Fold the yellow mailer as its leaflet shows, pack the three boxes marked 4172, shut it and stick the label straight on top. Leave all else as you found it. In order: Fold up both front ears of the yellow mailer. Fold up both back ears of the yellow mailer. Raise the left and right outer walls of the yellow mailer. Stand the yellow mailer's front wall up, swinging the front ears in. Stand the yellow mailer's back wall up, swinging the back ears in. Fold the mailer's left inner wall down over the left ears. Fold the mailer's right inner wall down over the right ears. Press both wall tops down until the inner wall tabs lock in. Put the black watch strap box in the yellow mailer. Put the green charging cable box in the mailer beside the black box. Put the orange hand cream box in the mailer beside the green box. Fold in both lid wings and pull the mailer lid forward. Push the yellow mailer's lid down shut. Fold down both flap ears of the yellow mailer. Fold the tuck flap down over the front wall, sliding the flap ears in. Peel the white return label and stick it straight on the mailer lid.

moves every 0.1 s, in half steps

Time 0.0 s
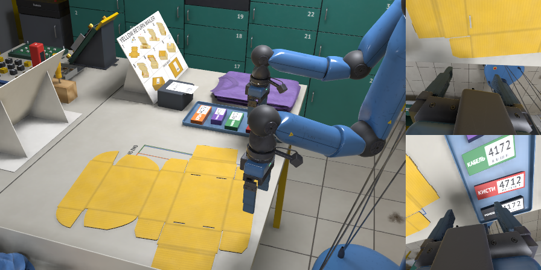C531 R551699614500600500544500590094e631645612 L537689485500600500544500590094e609655509

R500500500500500500466 L500500500500500500466
R513502504 L506504511
R534506507 L515510528
R561514513499500501500 L528518552501500499500
R586520519496500502500 L539526576503500500500
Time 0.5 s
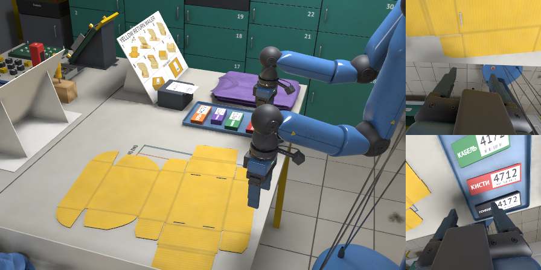C531 R560701615499600499544501590071e638649613 L541692493501600500544499590068e614656511

R604524522496500502500 L545532590503500500500
R610526524496500502500 L548536595504500498500
R609526523 L550538597504500498500
R607526522497500500500 L548538595504500498500
R606526520497500500500 L548538595504500498500
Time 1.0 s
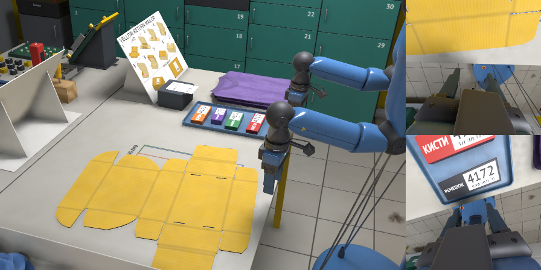C531 R590708622498600496544505590060e667657613 L554702519502600503544497590060e631657515

R602526522497500500500 L548536595504500498500
R583520519497500500500 L547536594504500498500
R560514511499500501500 L545534590504500498500
R533508506 L536528573504500498500
L524520551
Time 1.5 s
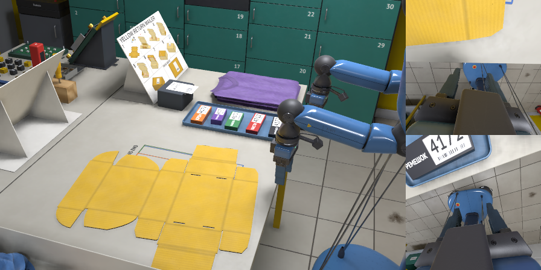C531 R607712625496600494544507589060e687657609 L566711542503600505544494589060e639657512

L511512529
L503504511
R500500500
hold
hold
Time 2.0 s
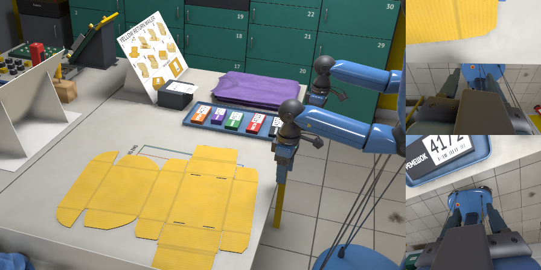C531 R607712625497600494544507589060e687657609 L567712544503600506544493589060e639657511

R500494500 L500494500
R500482500e499482501 L500482500e500482500
R500468500e500466500 L500468500e500464500
R500466500e500462500 L500466500e500462500
R501476499e500474500 L500476500e500474500
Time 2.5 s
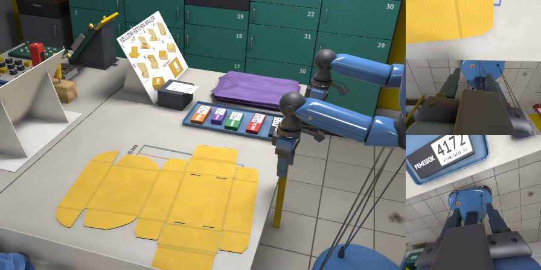C531 R607706625497600494544507589060e686651609 L567706544503600506544493589060e639651511

hold
hold
hold
hold
hold
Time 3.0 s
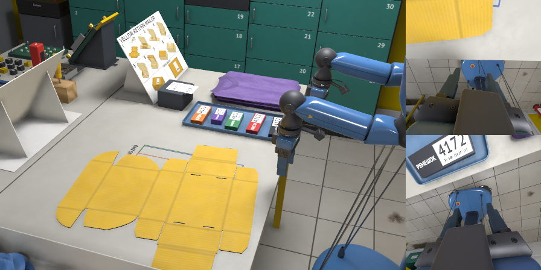C531 R607705625497600494544507589060e687650609 L567705545503600506544493589060e639650511

B501502501
B505508505
B510518512
B516529519
B522539525
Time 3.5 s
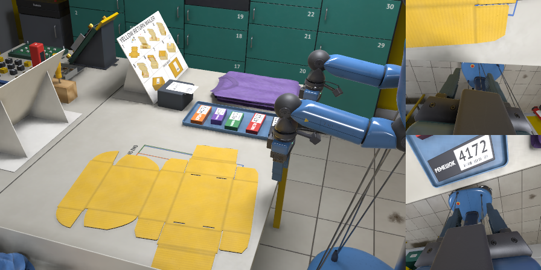C531 R596705617496600493540507591060e678650605 L560705535502600505540494591060e634650505

B527547530
B529553534
R497500497 B529555536
B529556537
B529554536
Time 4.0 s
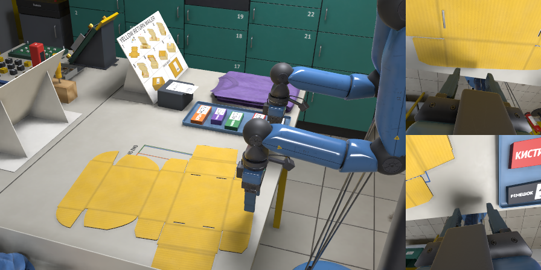C531 R561705585498600494528507596060e645650586 L536705499502600506528493596060e615650481

B527550533
B524544529
B520537524
B516527519
B510517512
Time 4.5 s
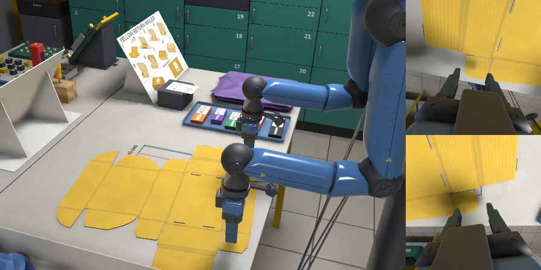C531 R539705560499600494519506598060e621650568 L522706472502600507519493598060e602650461

L506496505
hold
hold
hold
hold
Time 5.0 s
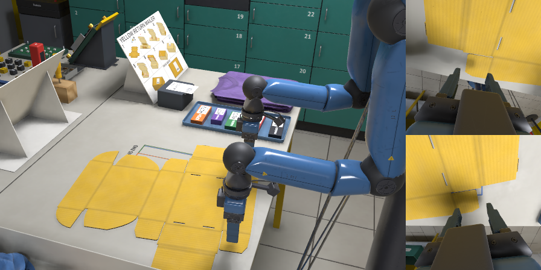C531 R540705561498600493518507598060e620650567 L523705473501600506519494598060e601650459

hold
hold
hold
hold
hold
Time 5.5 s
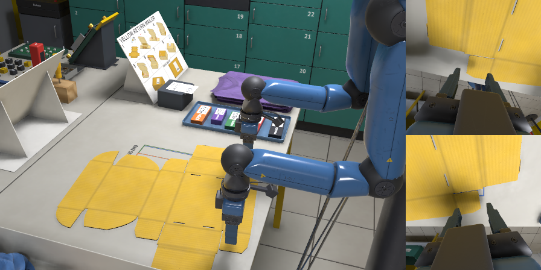C531 R539705560498600493518507598060e620650567 L522705472502600506518493598060e601650459

R501524501 L500522503
R499548499 L499548501
R499556499 L499558501
R497550497 L499552501
R500538497 L500538503501500501500
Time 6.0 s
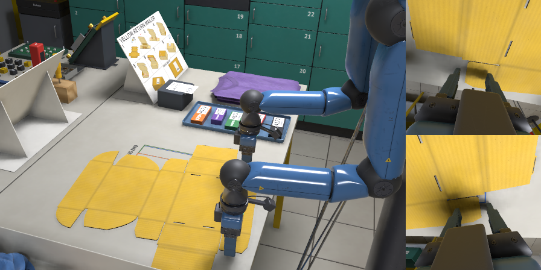C531 R539717560499600494518507598060e619650567 L522717472502600507518493598060e600650459

R501524499 L502524504
R501512499 L503512503
hold
hold
R494504495 L499506504
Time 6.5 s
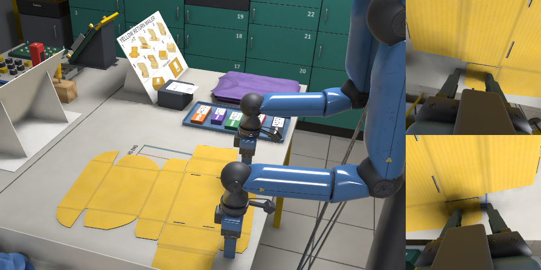C531 R539718560499600495518505598060e619650567 L522718473501600505519495598060e600650459

R491502489 L496502507
R488500481 L495502514
R490500478 L498502520
R494500483497500500500 L499500518
R497500489 L501500517
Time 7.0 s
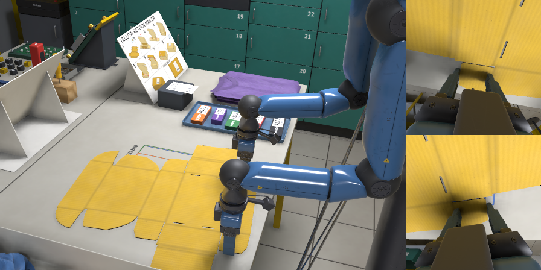C531 R537718556499600494519506598061e617650567 L522718476501600506518494598061e599650459

R499500501 L502500521
R504500514 L506500532
R507500528 L509500543
R509500538 L511500553
R507500534 L509500549
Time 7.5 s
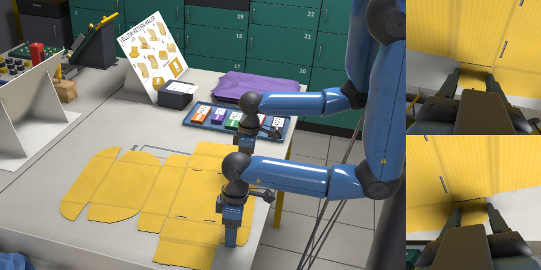C531 R539718564499600495519505598061e618650567 L523719484501600505519495598062e599650458

R505500524 L508500539
L504500528
hold
R498498493 L501496514
R498492493494500500500 L501492511
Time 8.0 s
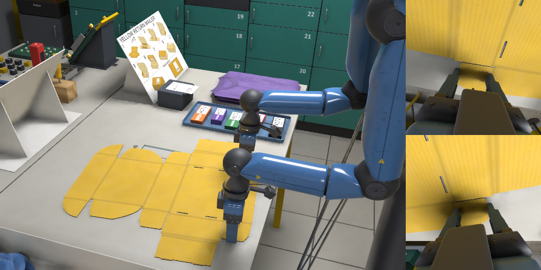C531 R539718567499600495519505598062e619650566 L524718487501600505519495598062e598650457

R500484492486500504500 L501486511515500498500
R498480490476500505500 L501480511525500496500
R499476489468500506500 L502474510532500494500
R499472489462500506500 L502472510538500494500
R499472489461500508500 L502472513539500492500
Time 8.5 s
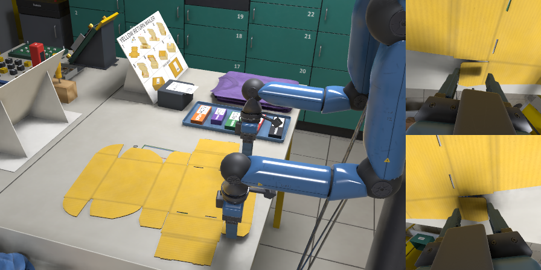C531 R539712567495596473519528594062e620650564 L524712487505596527518473594062e600650459

R498474487464500507500 L502474513536500493500
R498476487468498506500 L504476514534500493500
R496478486471498506500 L504478514529500494500
R498480485475500504500 L504480517525500496500
R496482483480500504500 L504482517520500496500
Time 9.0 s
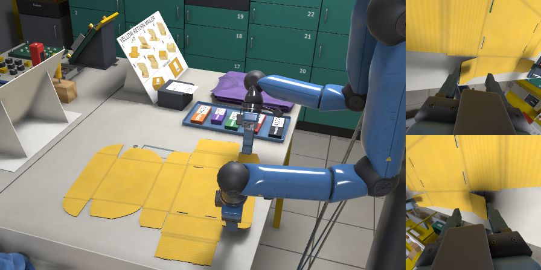C531 R539705565490587452517549586061e618650563 L524705488509587548516451586061e599650461

L504490514
R498500490 L503498511507502498500
hold
R500504492494498500500 L502504507506500500500
hold
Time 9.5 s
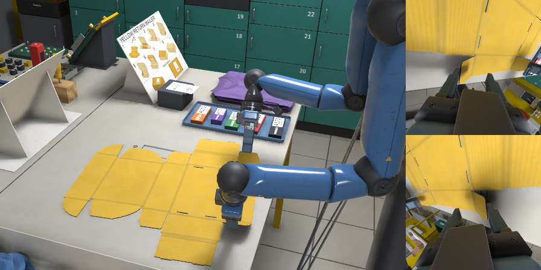C531 R539704565490586450516551584061e618650563 L524704489509586550516449584061e599650461

hold
R502516510497500500500 L495514490501500499500
R503528527 L490526472
R503534530500500500500 L490534469
R504534522 L495536479500502500500
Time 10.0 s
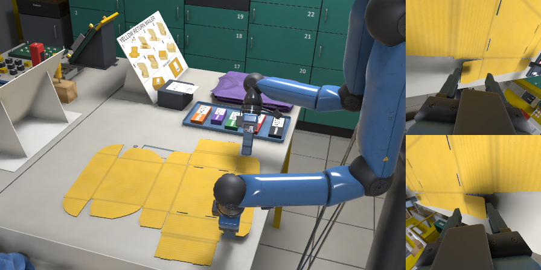C531 R539710570490586450516551584060e616650563 L523710484510586551516448584060e596650461

R503526508 L498526493
R500514494 L502514504
R498506485 L505506515
R498500479 L505500521
R498492479 L502492521499500501500
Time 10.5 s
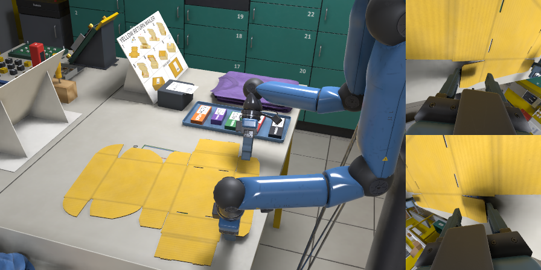C531 R539713567490586450516551584060e616650563 L523713487510586550517449584060e596650461

R498486482503500500500 L502484518
R496480486499500501500 L504480514501500499500
R497478489492500500500 L505480510507500498500
R498478490483500504500 L502478510517500496500
R498476490476500505500 L503478511524500495500
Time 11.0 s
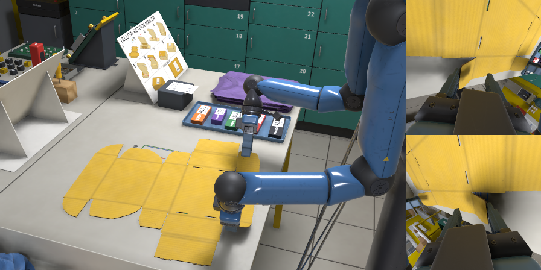C531 R538707563489582443515558580060e617650563 L524707490511582557516442580060e597650461

R498478487478500504500 L502478513522500496500
R498480485480500504500 L502480515520500496500
R498484479485500502500 L504484520515500498500
R496488475490500502500 L507488525510500498500
R494492468497500500500 L507492531503500500500
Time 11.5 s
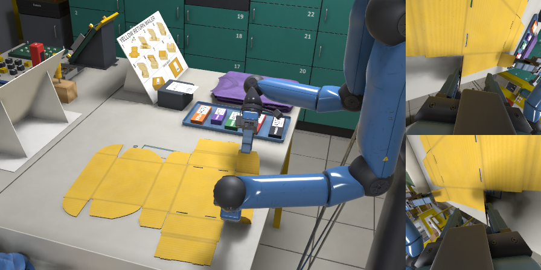C531 R537703558487573433514569571060e616650563 L525703496513573567514431571060e596650461

R493496464504500498500 L507494536496500502500
R492500461513500498500 L508500539487500502500
R494502459515500498500 L509504541483500504500
R492508458518500498500 L508508542480500504500
R491514459522500496500 L508512542480500504500
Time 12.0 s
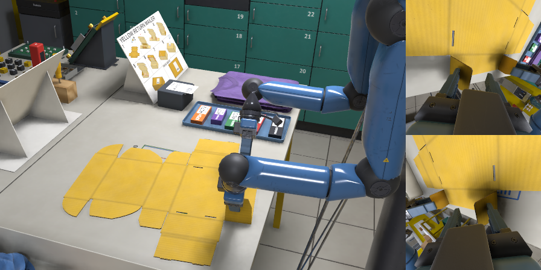C531 R535704547489582444516557580060e620650564 L527704507511582556516443581060e599650459

R493518464522500496500 L506518538479500505500
R493522466520500496500 L506522532479500505500
R496520475515500498500 L504520525485500502500
R496514483510500498500 L504514517490500502500
L500508508
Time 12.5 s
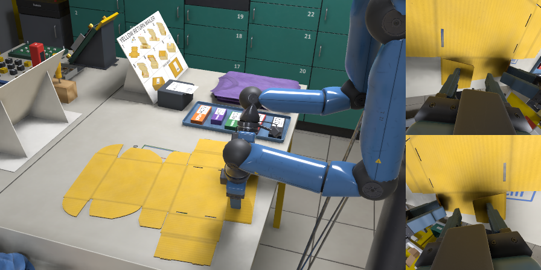C531 R534709540492590457517544588060e619650567 L528709514508590543518457588060e597650457

R499502499
R500500500500500500500
hold
R500498503 L500498497
R504488517497500500500 L498486482503500500500
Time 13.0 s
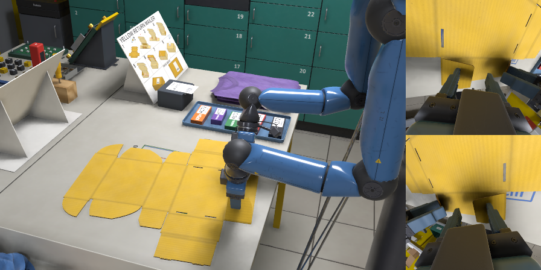C531 R534708541492590457517544588060e618650567 L528708513508590543518456588060e597650457

R507478536496500502500 L494476462504500498500
R510476558 L487476443
R508482572501500499500 L480484430497500500500
R496494570506500497500 L470494438493500502500
R480502560510500498500 L458502451490500502500
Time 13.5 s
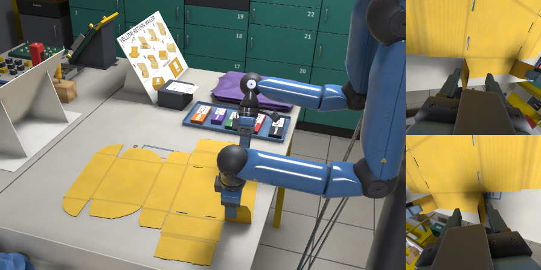C531 R535704557492590457517543588060e618650565 L523704497508590542518457589060e598650459

R451506548510500498500 L436504475490500502500
R424506536511500497500 L416504494490500502500
R403506539517500496500 L395506502485500502500
R392508545520500496500 L383508501479500502500
R389510548522500496500 L378510497476500505500
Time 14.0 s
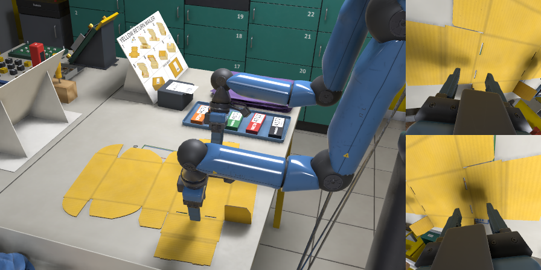C531 R511706569495595471518530594060e596649569 L496706496506596529518470594060e575649463

R392510550527500494500 L379510493475500507500
R395508550528500496500 L383508491473500506500
R403506547524500497500 L393506492475500507500
R427504536518500498500 L419504494482500505500
R452502524514500499500 L447504495489498503500
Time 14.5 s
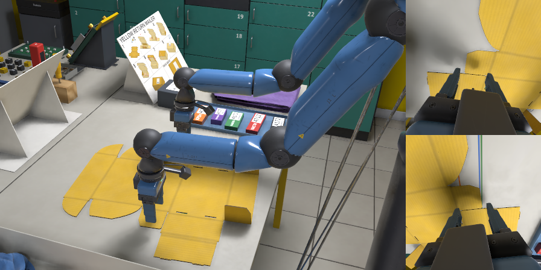C531 R486708581499600491519509598060e567639573 L469708494502600509519491598060e546639470

R476502511 L476502497493498502500
L494498497497500503500
L503498500
hold
hold
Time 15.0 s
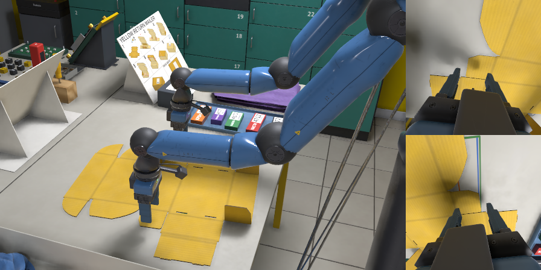C531 R484708582498600493519507598060e563638574 L467708494501600507519493598060e543637471

R500500500
L497500500
L499500499
hold
hold
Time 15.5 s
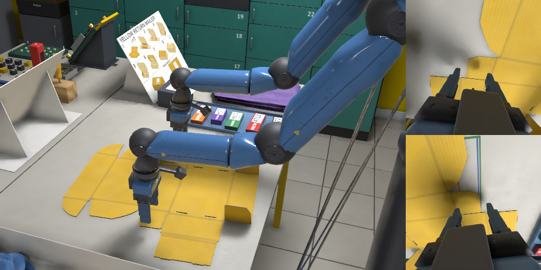C531 R484709582498600493519507598060e563638574 L467709494501600507519493598060e543637471

hold
hold
R499518499 L500518500
R499534499 L500534497
R500538497 L500538500
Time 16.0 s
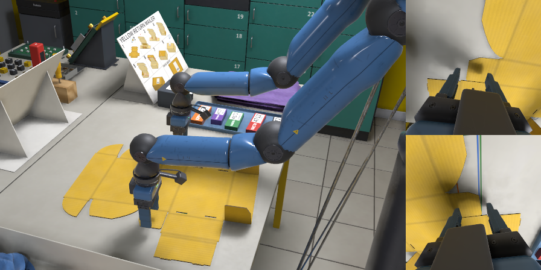C531 R484713581499600493519507598060e562637574 L467713493501600507519493598060e542637472

R500534497 L499534501
R500526497 L500528503
R500518497 L503518503
R500508494 L502508504
R498502490 L503504508
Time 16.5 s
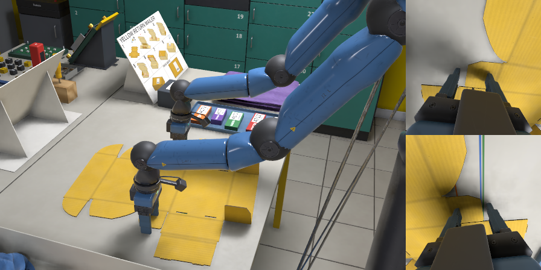C531 R484718580498600493519507598060e560636574 L467718494501600506519494598060e540635472

R496502486 L504504517
R495502482 L505504521
R495502482 L504502522
R496502483 L504502520
R498498490 L502500513
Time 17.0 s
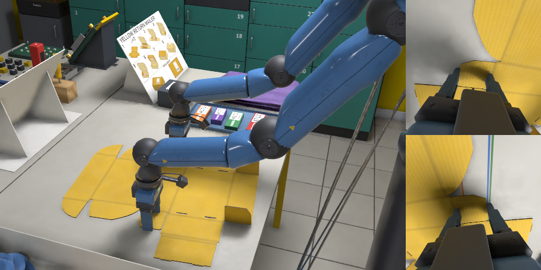C531 R483718577499600494519506598062e560636572 L468718497501600505519495598062e540635474

R500494492 L502494513504500498500
R498486490487500502500 L503486511514500496500
R498480490478500504500 L503478511522500496500
R498476490468500506500 L503474511532500494500
R499472489462500506500 L503472511538500494500
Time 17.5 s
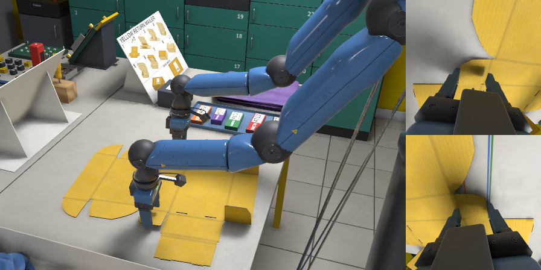C531 R483714577496598479519522596062e562636575 L467714497504598521518478596062e541636471

R498472487461500508500 L503474511539500492500
R498474487464500507500 L502474513536502493500
R498476487468498506500 L504476514532500494500
R498476485472498504500 L505478515528500493500
R496478483476500505500 L505480515524500495500
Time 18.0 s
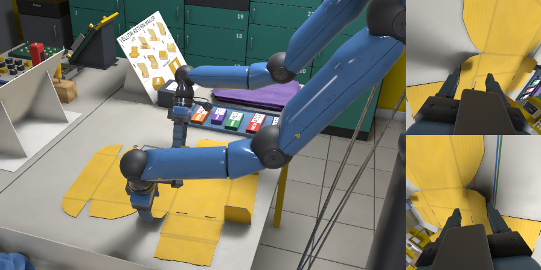C531 R483706576491588454517547587061e562636580 L468706498509588546517453587061e540636465

R496482483480500504500 L506482517520500496500
R499492486 L505492515
R499500489
L503504508
hold
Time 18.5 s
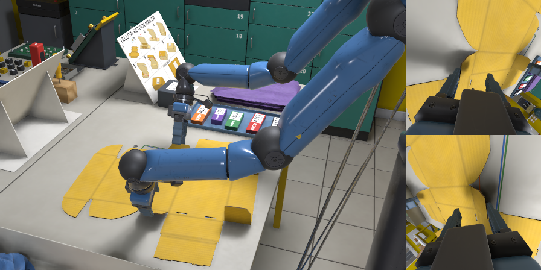C531 R483704575490586450516551584060e563636581 L468704499509586550516449584061e540636464

R500506494 L503506506
R502516510497500500500 L499516489
R504526525 L496526475501500499500
R504534531500500500500 L494532471
R504534525 L495534476
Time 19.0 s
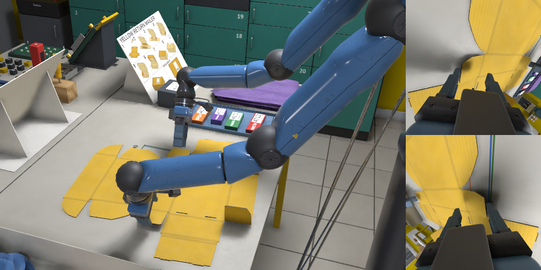C531 R484710580490586450516551584060e561635584 L467710495510586551516448584060e537634462

R503526508 L500526492
R501514493 L503514506
R496504483 L504506517
R496498478 L505500521
R498492479501500499500 L504492520497500500500
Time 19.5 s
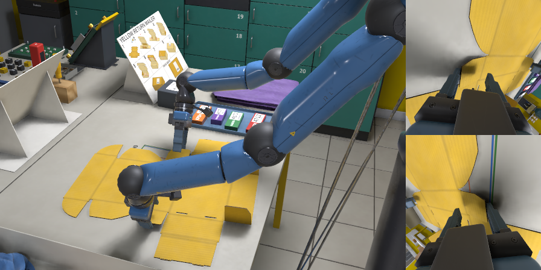C531 R483713577490586450516551584060e560634583 L467713497510586551516448584060e536633463

R498486485503500500500 L504486517496500502500
R496480486499500501500 L502480515501500501500
R498478487492500500500 L503478511507500498500
R498476490483500504500 L502476510517500496500
R498478490476500505500 L502476510524500495500
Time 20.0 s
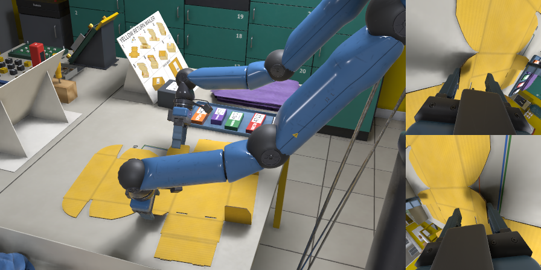C531 R483707574489582443515558580060e561635582 L468707501511582557515442580060e538634464

R498480487478500504500 L503478511524500495500
R496480486480500504500 L504480517520500496500
R498484479485500502500 L505484521515500498500
R497486473490500502500 L505486524510500498500
R496490469499500501500 L507492531503500500500
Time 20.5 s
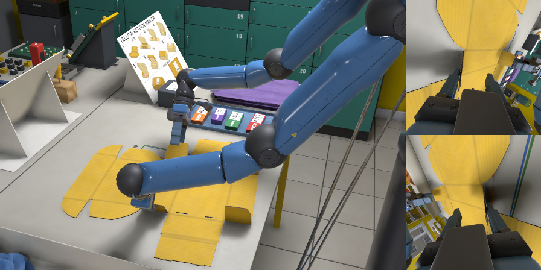C531 R481703569487573433514569571060e561634584 L469703506513573568514431571060e537634463

R494496465506500500500 L507496536493500502500
R492500461511500497500 L509500541487500502500
R492502458517500496500 L509502541485500502500
R492508458520500496500 L508508542480500504500
R492514458520500496500 L508514542479500505500
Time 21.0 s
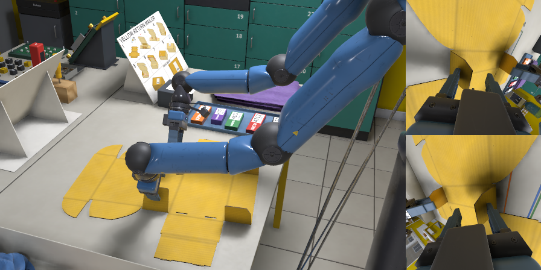C531 R479704558489582444516557580060e562636577 L471704517511582556515443581060e541636469

R492520461522500496500 L509520538479500505500
R494522465522500496500 L507522534480500504500
R496520475515500498500 L504520525485500502500
R498514485510500498500 L502514515489500503500
R498508493 L502508507
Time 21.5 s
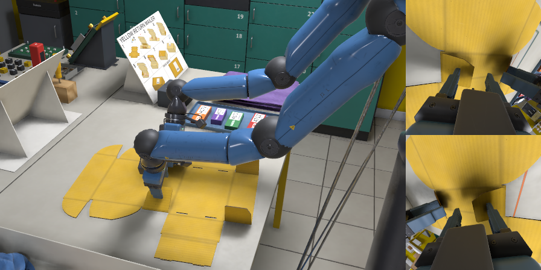C531 R478709551492590457517544588060e560636570 L473709524508590543517456588060e542635475

R500502497
hold
hold
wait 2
L501498501499500499500
hold
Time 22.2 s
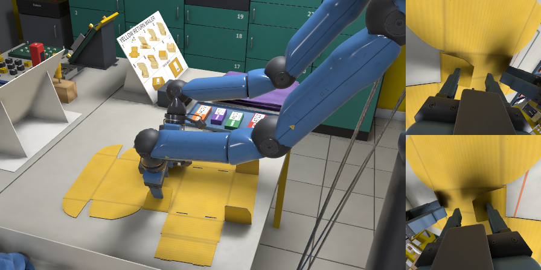C531 R478709551492590457517544588060e560636570 L473709524508590543517456588060e542635476

hold
L501500499
hold
R501496501500500500534 L500496497500500500534
R503482511497500500500 L498480490503500500500
R505466524 L496466478506500500500
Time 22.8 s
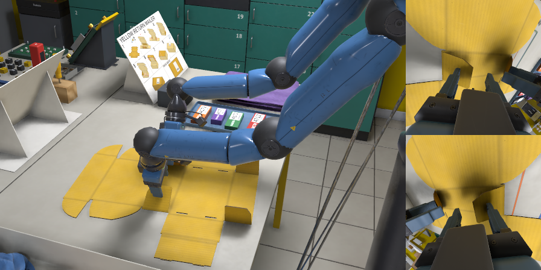C531 R478706552492589456517545588068e561636571 L472706522508589544517455588060e542636475

R509466538 L497468459503500500500
R517476550 L497476446
R527490554504500498500 L504490442494500500500
R538502548508500500500 L517502443492500500500
R555506526510500498500 L542506454490500502500
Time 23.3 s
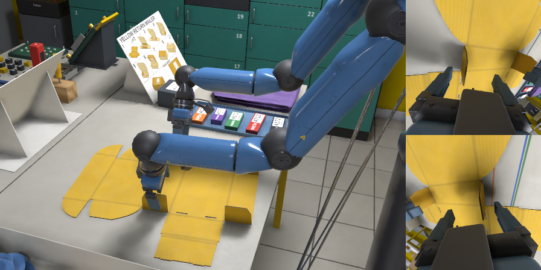C531 R486703565492591459517542589094e567640574 L474703508508591541517458589094e547639469

R573504509510500498500 L565504464490500502500
R576504518513500498500 L566506454487500502500
R573508542517500496500 L552508434483500504500
R564514572521500495500 L533512411478500504500
R557518592525500493500 L519516393475500504500
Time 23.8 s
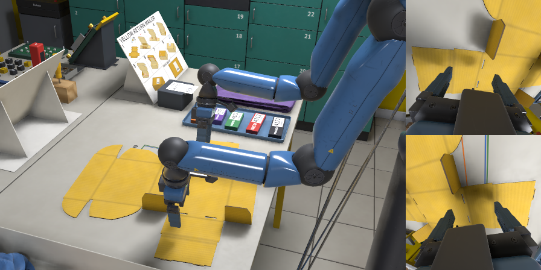C531 R505705577495596474519527595094e584647572 L488705490504596526518474595094e563647464

R553518602528500493500 L512518386472500504500
R550514600527500494500 L510516390472500504500
R541510577522498496500 L509512413479500502500
R528506550515498498500 L507508442486500504500
R514504526507500498500 L504504469
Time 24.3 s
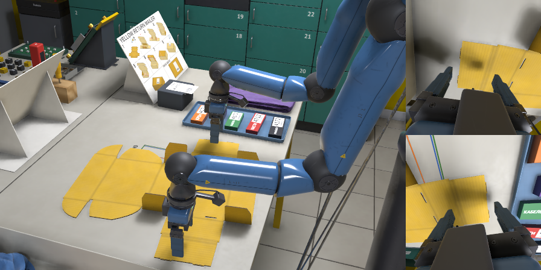C531 R516708597498600492519508598094e591648573 L491708467501600508519492598094e569648461

L501500490497500500500
hold
hold
R500500500
hold
